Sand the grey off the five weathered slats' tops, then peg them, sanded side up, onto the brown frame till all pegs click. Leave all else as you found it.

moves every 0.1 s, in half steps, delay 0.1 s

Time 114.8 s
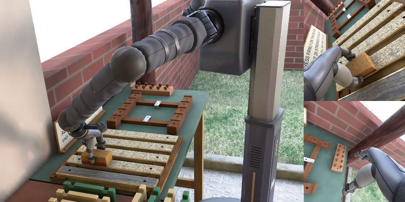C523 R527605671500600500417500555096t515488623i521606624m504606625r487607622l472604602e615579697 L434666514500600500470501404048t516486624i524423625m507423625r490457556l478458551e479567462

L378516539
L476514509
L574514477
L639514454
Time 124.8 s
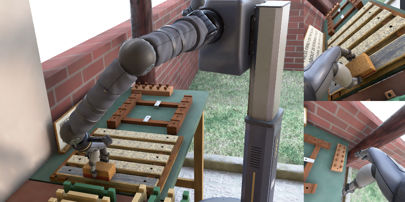C523 R527605672500600500417500555096t515488623i521606624m504606625r487607622l472604602e614579697 L447666491499600500471500404048t513486624i524423625m507423625r490457556l478458551e486560456

L500512500
L503512500
L567512479
L657512451e560444468
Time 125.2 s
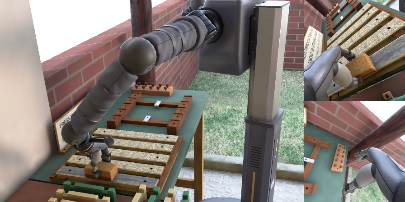C523 R526605672500600500417500555096t515488623i521606624m504606625r487607622l472604602e614579697 L448666491499600501471500404048t513486624i524423625m507423625r490457556l478458551e487560456

L714512432
L721510433
L608510467e549484484
L444512518e500538494
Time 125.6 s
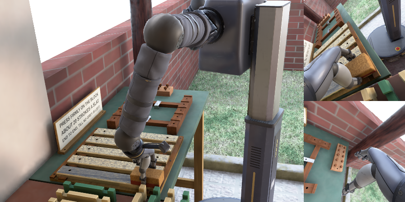C523 R527605672500600500417500555096t515488623i521606624m504606625r487607622l472604602e615579697 L490666478500600500471500404048t513486624i524423625m507423625r490457556l478458551e503545449

L325512551e440568514
L272514566e392584541
L275514569t502456485
L299514563t503455485
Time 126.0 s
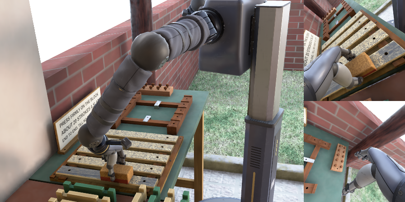C523 R527605672500600500417500555096t515488623i521606624m504606625r487607622l472604602e614579697 L454666488500600500471500404048t516486624i524423625m507423625r490457556l478458551e494556452

L320514557
L356514546
L390516537
L404516530
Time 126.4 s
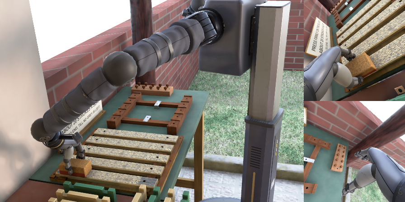C523 R527605672500600500417500555096t515488623i521606624m504606625r487607622l472604602e614579697 L420666499501600500471500404048t516486624i524423625m507423625r490457556l478458551e473571468

L425516525
L489516506
L552516487
L586516474
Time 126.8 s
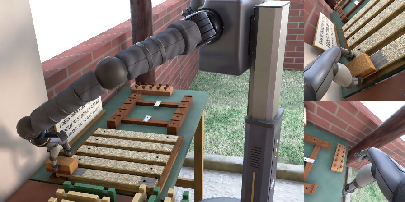C523 R526605672500600500417500555096t515488623i521606624m504606625r487607622l472604602e614579697 L412666502499600500471500404048t513486624i524423625m507423625r490457556l478458551e466578479

L605514465
L636514457
L664514449
L692512439e593422433
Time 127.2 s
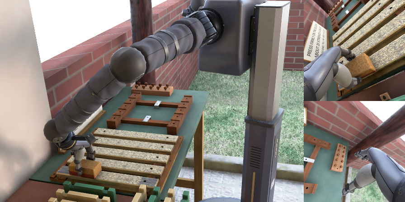C523 R527605672500600500417500555096t515488623i521606624m504606625r487607622l472604602e614580697 L437666494499600500471500404048t512486624i524423625m507423625r490457556l478458551e480567462

L719512432e601422445
L721510430e605434456
L699510437e611458464
L600510471e572496478
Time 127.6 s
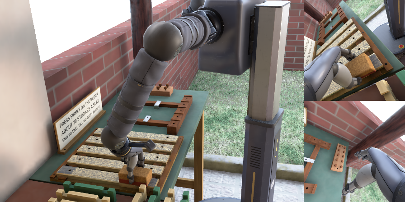C523 R527605672500600500417500555096t515488623i521606624m504606625r487607622l472604602e614579697 L482666480499600500471500404048t512486624i524423625m507423625r490457556l478458551e503549449

L457510516e486526501
L342512547
L279514567
L271514571
